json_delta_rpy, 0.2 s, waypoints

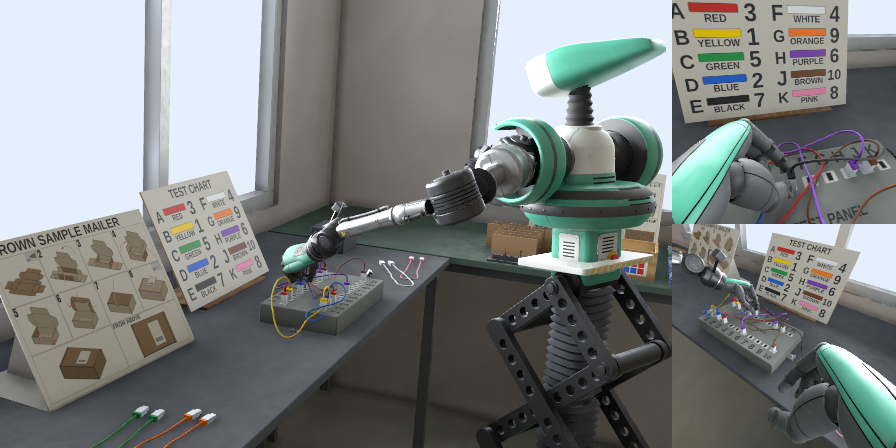R 330 109 200, -36 35 -87, 69 72 1, 10, tips 15 29 124, 15 64 125, 7 43 74, -10 41 66, -21 39 60. L 416 498 80, 34 -51 -79, -83 -55 0, 1, tips 12 -36 124, 16 -59 126, 7 -45 65, -10 -42 58, -22 -41 53. Base. Camera -1125 1715 635, 75 -63 -21, -64 -77 6

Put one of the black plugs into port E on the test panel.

{"right": {"position": {"x": 0.2, "y": 0.1, "z": -0.1}, "thumb": {"thumb_x": -0.5, "thumb_y": -0.4, "thumb_z": 0.1}, "index": {"index_x": -0.4, "index_y": 0.4, "index_z": 0.0}, "middle": {"middle_x": -0.1, "middle_y": 0.0, "middle_z": 0.1}, "ring": {"ring_x": 0.0, "ring_y": 0.1, "ring_z": 0.0}, "little": {"little_x": 0.3, "little_y": -0.1, "little_z": 0.1}}, "left": {"position": {"x": -0.6, "y": 0.8, "z": -3.4}, "rotation": {"roll": -0.2, "pitch": 0.7, "yaw": 2.0}, "grip": 0.00, "thumb": {"thumb_x": 1.5, "thumb_y": -9.8, "thumb_z": -2.8}, "index": {"index_x": 1.4, "index_y": 9.2, "index_z": -2.9}, "middle": {"middle_x": 0.0, "middle_y": 0.0, "middle_z": 0.1}, "ring": {"ring_x": -0.1, "ring_y": -0.1, "ring_z": -0.7}, "little": {"little_x": 0.4, "little_y": 0.0, "little_z": 0.2}}}
